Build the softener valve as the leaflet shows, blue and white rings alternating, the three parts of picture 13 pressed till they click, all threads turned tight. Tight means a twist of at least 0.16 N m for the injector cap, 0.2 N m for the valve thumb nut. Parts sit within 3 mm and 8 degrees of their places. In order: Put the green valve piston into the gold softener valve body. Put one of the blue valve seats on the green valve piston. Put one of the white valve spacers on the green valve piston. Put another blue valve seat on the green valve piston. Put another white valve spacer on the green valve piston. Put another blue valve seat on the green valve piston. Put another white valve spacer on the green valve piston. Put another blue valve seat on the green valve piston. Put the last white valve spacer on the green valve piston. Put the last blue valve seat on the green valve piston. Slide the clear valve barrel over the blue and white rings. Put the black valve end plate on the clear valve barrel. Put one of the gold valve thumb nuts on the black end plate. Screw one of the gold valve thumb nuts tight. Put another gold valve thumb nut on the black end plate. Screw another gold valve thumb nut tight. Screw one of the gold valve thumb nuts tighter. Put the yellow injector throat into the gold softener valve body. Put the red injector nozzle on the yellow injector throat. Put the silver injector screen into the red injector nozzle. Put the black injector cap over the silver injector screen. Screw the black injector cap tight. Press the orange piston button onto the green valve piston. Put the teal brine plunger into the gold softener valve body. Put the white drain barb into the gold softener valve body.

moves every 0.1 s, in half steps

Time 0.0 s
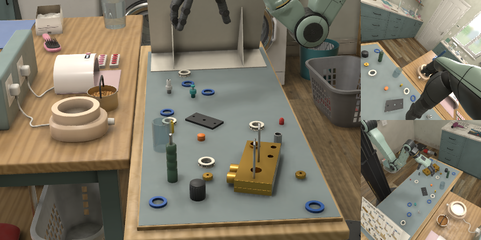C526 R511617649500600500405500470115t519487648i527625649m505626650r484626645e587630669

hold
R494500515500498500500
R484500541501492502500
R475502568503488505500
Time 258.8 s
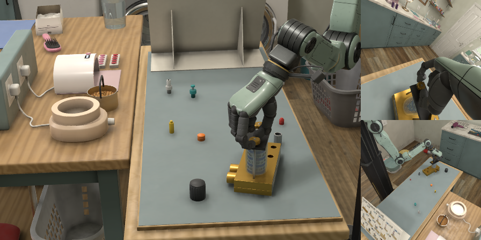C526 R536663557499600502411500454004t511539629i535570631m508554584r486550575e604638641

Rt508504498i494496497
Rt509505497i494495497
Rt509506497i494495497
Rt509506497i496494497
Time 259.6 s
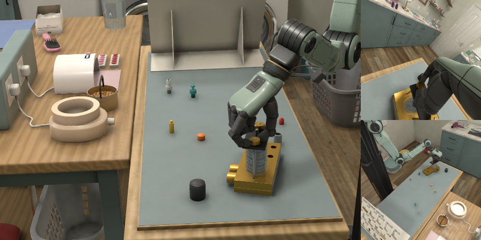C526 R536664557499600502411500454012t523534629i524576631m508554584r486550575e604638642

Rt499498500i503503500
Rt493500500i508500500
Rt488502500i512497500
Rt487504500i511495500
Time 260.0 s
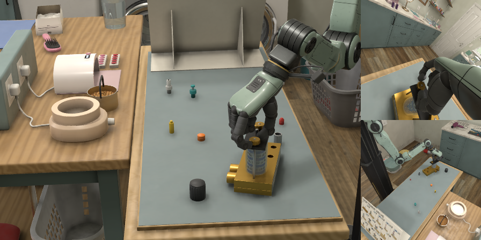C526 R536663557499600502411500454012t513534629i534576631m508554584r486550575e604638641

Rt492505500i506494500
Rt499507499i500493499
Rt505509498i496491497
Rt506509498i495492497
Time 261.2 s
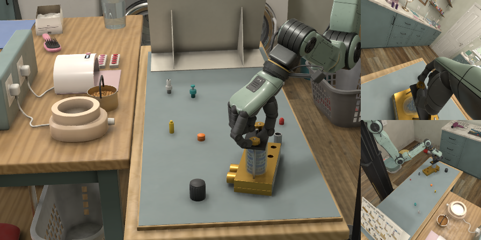C526 R536663557499600502411500454008t521536630i526574632m508554584r486550575e604638641

Ri498493497
Rt502499499i498502499
Rt501497499i500504499
Rt499498499i501504499
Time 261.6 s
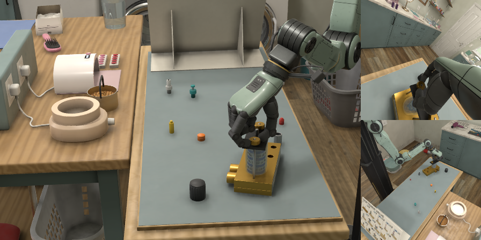C526 R536663557499600502411500454012t523534629i524576631m508554584r486550575e604638641

Rt495499500i506502500
Rt489501500i510498500
Rt487503500i512495500
Rt490504500i508494500
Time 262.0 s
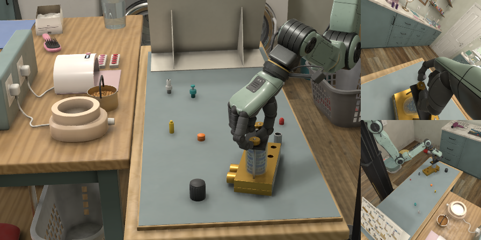C526 R536663557499600502411500454010t511535629i536575631m508554584r486550575e604638641

Rt496506500i502494500
Rt503508499i497493498
Rt506509498i495492497
Rt507506498
R500500500i496494497
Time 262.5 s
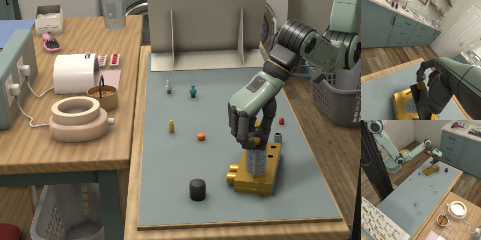C526 R536663557499600502411500454003t510540629i536570631m508554584r486550575e604638641

Rt507505498i495495497
Rt508504498i494495497
Rt509504497i494495497
Rt509505497i494495497
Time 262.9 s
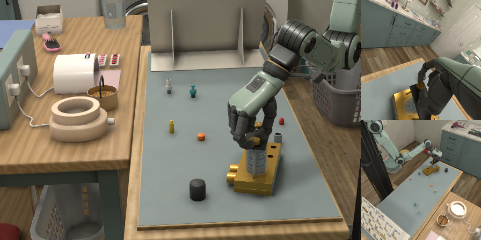C526 R535663557499600502411500454006t514537629i532572631m508554584r486550575e604638641

Rt509506497i494494497
Rt508506497
Rt507506497i497493497
Rt503499499i498500499
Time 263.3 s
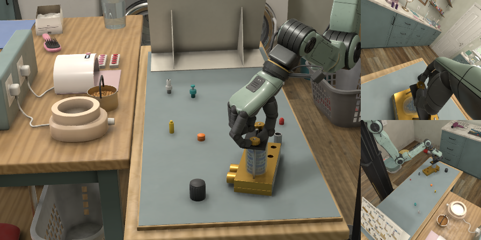C526 R535663557499600502411500454009t522536630i524574632m508554584r486550575e604638641

Rt502498499i500503499
Rt501498499i501504499
Rt497499500i503503500
Rt491500500i508500500
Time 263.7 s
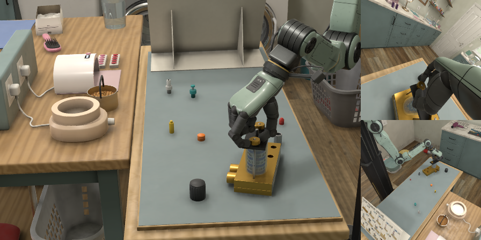C526 R536664557499600502411500454014t522533629i525578631m508554584r486550575e604638641

Rt487502500i512496500
Rt488504500i511495500
Rt494505500i505494500
Rt501507499i499493499
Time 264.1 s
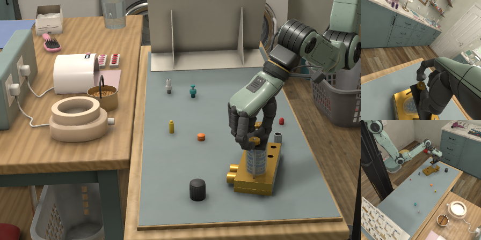C526 R536664557499600502411500454007t508537629i538573631m508554584r486550575e604638641

Rt505509498i495491497
Rt507507498i495493497
hold
Rt507505498i496495497
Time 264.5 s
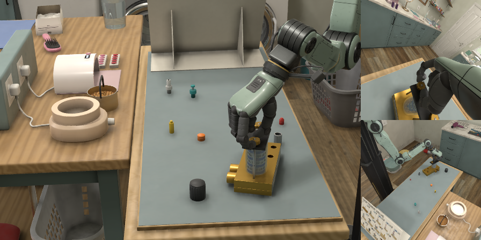C526 R536664557499600502411500454003t511540629i536570631m508554584r486550575e604638641

Rt507504498i495495497
Rt508504498i494496497
Rt509505497i494495497
Rt509506497i494495497
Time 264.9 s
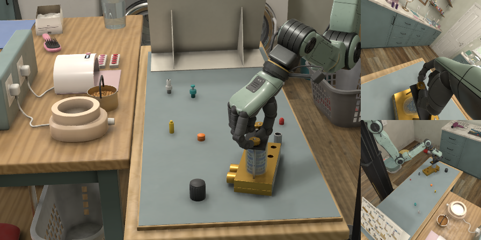C526 R536664557499600502411500454006t514537629i531572631m508554584r486550575e604638641

Rt509506497i495494497
Rt508506497i496493497
Rt504499499i498500499
Rt502499499i499502499
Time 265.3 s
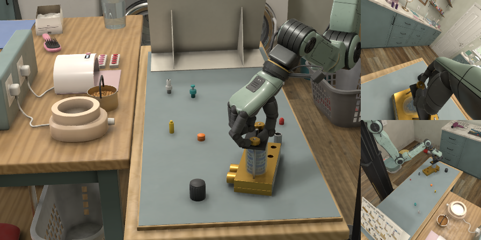C526 R535663557499600502411500454009t522536630i524574632m508554584r486550575e604638642

Rt501498499i500504499
Rt499498499i502503500
Rt494499499i506501500
Rt489501500i511497500
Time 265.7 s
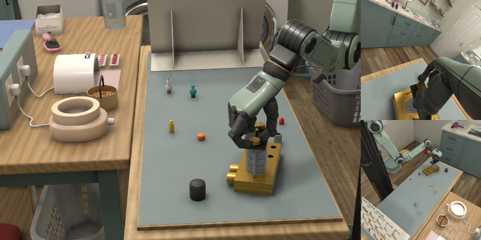C526 R536664557499600502411500454014t521533628i527578631m508554584r486550575e604638641

Rt487504500i512495500
Rt491505500i507494500
Rt498506499i501494499
Rt504508499i496492498
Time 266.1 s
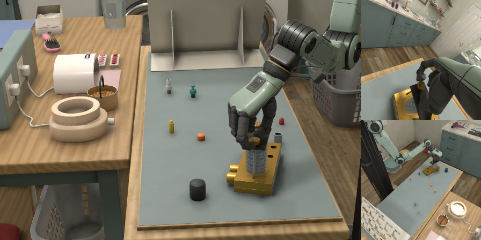C526 R536664557499600502411500454007t508537629i538572631m508554584r486550575e604638641

Rt506509498i495492497
Rt506506499i496494498
Rt507505499
Rt507504498i495495497
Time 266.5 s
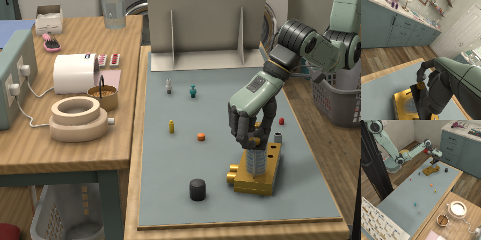C526 R536663557499600502411500454003t511540629i535570631m508554584r486550575e604638641

R500502500t508504498i494495497
Rt509504497i494495496
Rt509505497i495495496
Rt509506497i495494497
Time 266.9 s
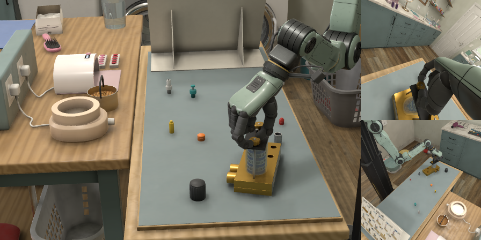C526 R536664557499600502411500454007t517537629i530573631m508554584r486550575e604638641

Rt508506497i496493497
Ri497493497
Rt502499499i498501499
Rt501497499i499504499
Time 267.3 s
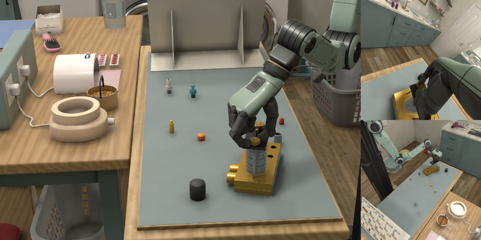C526 R536664557499600502411500454010t523535629i524575631m508554584r486550575e604638642

Ri501504500
Rt496499500i505502500
Rt490501500i510499500
Rt486502500i512496500
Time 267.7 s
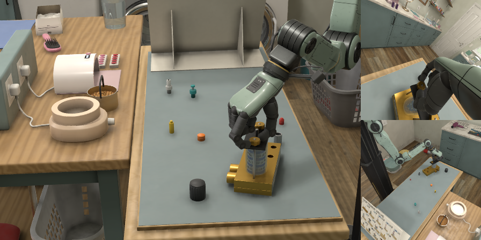C526 R536664557499600502411500454013t518533629i529578631m508554584r486550575e604638641

Rt488503500i509495500
Rt495505500i503494499
Rt502508499i498492498
Rt506510498i495491497
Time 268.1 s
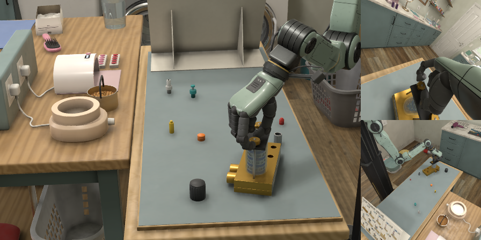C526 R536664557499600502411500454004t509539628i537570630m508554584r486550575e604638641

Rt507506499
Ri496494498
Rt507505498i495495497
Rt507505498i494495497
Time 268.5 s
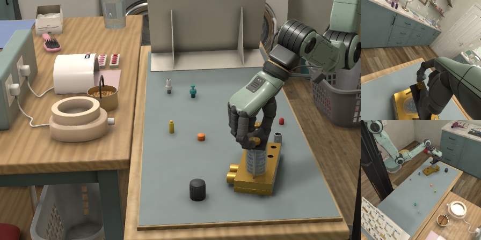C526 R536664557499600502411500454003t511540629i536570631m508554584r486550575e604638641

Rt509504498i494495497
Rt509505497i494495497
Rt510506497i495494497
Rt509506497i496494497
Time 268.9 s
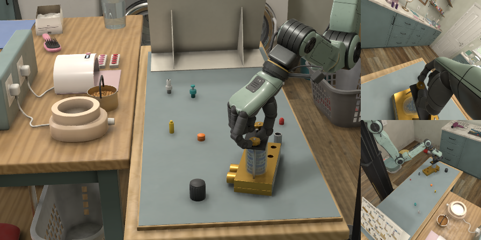C526 R535664557499600502411500454007t516537630i529573631m508554584r486550575e604638641

Ri497493497
Rt503499499i497500499
Rt502498499i499503499
Rt501497499i500504499
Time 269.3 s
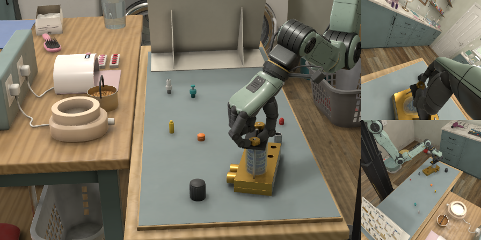C526 R536664557499600502411500454011t522534629i523576631m508554584r486550575e604638642

Rt499498500i503503500
Rt493500500i508500500
Rt488502500i512497500
Rt487504500i511495500
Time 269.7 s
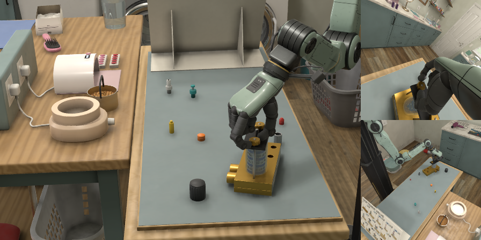C526 R536664557499600502411500454013t516533629i532577631m508554584r486550575e604638641

Rt492505500i506494500
Rt499507499i500493499
Rt505509499i496491498
Rt506508498i495492497
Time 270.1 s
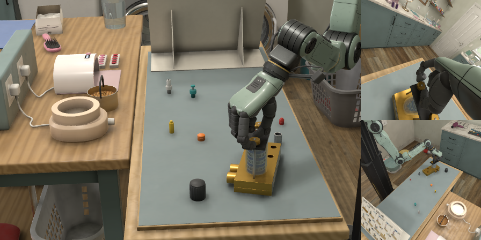C526 R536664557499600502411500454002t509540629i537569631m508554584r486550575e604638641

Rt506505499
Rt506504498i495495497
Rt507504498i494495497
Rt508504498i494496497
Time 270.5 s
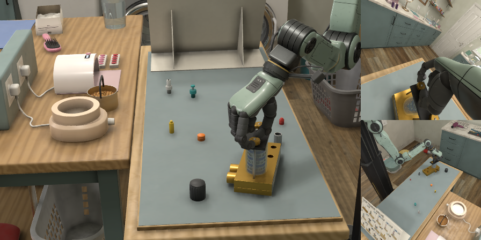C526 R536664557499600502411500454004t512539629i534570631m508554584r486550575e604638641

Rt509505497i494496497
Rt510505497i495495497
Rt509506497i495494497
Rt507506497i496493497
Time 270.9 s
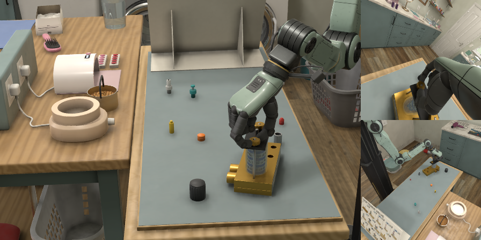C526 R536664557499600502411500454008t519536630i527574632m508554584r486550575e604638641

Rt506507497
Rt502499499i499501499
Rt501498499i500504499
Rt500498499i502504499
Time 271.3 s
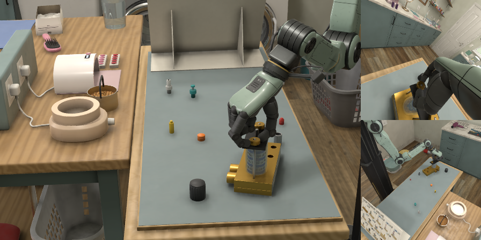C526 R536664557499600502411500454012t523534629i524577631m508554584r486550575e604638642

Rt495499500i505502500
Rt489501500i510498500
Rt486503500i512495500
Rt490504500i509494500
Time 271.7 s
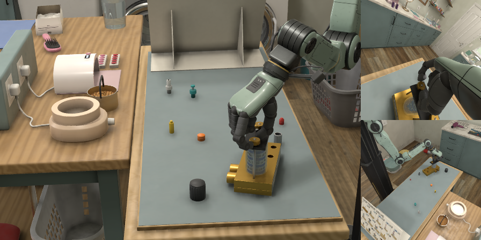C526 R536664557499600502411500454010t510535629i536575631m508554584r486550575e604638641

Rt497505499i503494499
Rt503508499i497493498
Rt506509498i494492497
Rt506506499
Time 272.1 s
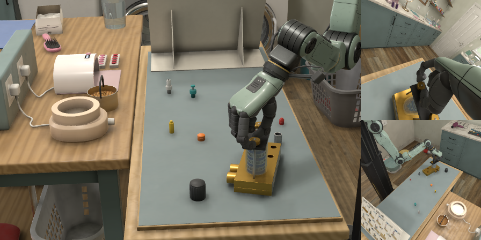C526 R536664557499600502411500454002t510540629i536570630m508554584r486550575e604638641

Rt507505499
Rt507504498i496495497
Rt508504497i495495497
Rt508504497i494495497
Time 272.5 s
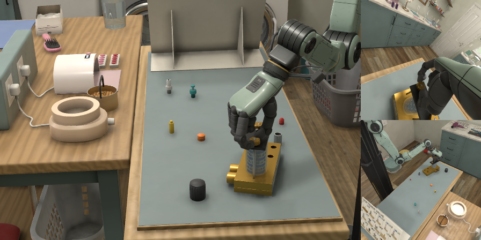C526 R535664557499600502411500454006t514538629i533571631m508554584r486550575e604638641

Rt509505497i494495497
Rt509505497i495495497
Rt508506497i495494497
Rt506506497
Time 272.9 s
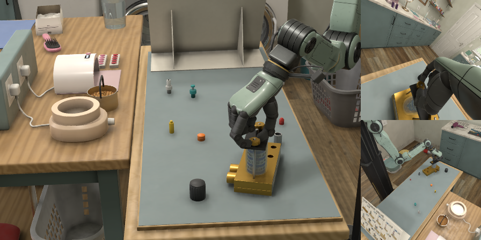C526 R536664557499600502411500454009t522536629i525574631m508554584r486550575e604638642

Rt503506497
Rt501502498i500498498
Rt501498499i500503499
Rt501497500i500504500
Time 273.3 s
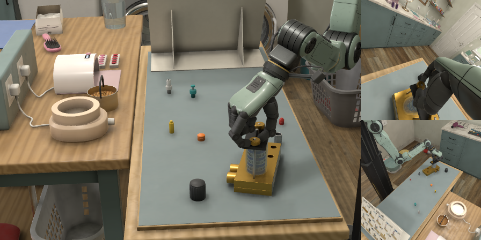C526 R536664557499600502411500454011t523534629i524576631m508554584r486550575e604638642

hold
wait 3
Ri500501500m500500501
Rt499499500i499502500m500499505r500499503
Ri499502499m500499505r500498504
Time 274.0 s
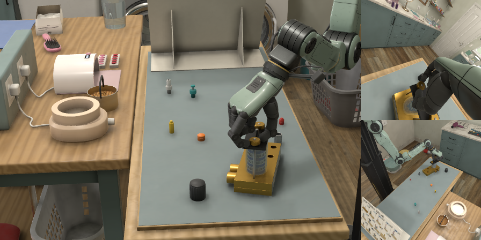C526 R536664557499600502411500454015t523532629i523579631m508553586r486550576e604638641

Rt499503500i500497500m500499504
R500500500498504500500t500506500i501495500
R499500498496508499500i501495500
R499500498498508500500t500499499i501494499
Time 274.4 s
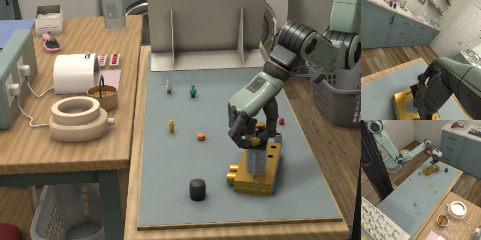C526 R536664557499600500410500456010t522535630i524576631m508552589r486548579e604638641

Ri500499500
R499500498500504500500t501506497i501494497m500500498r500500499
R500500500500506500500t502515494i502489494m500500496r500500496
R500498500500512500500t503519492i503485492
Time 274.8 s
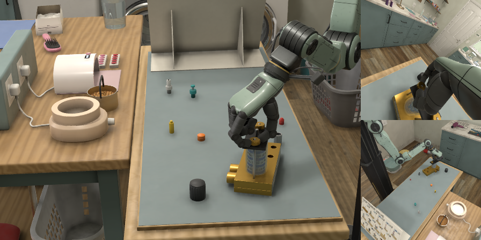C526 R535664557499600500409500459010t522534629i524573630m508552588r486548579e604638641

R500498500500518500500t502518492m500500496r500500496
R500498498500526500500t502519492i502484492m500500496r500500497
R500498498500534500500i502484492m500500496r500500497
R500498500500538500500m500500496r500501497
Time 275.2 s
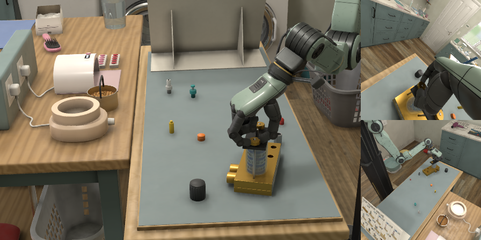C526 R536664557500600500402500479008t521536629i524573630m508552582r487548573e604637638

R500498500500536500500t504518492m500500496r500501497
R498498500500522500500
Rm500501497r500501497
hold
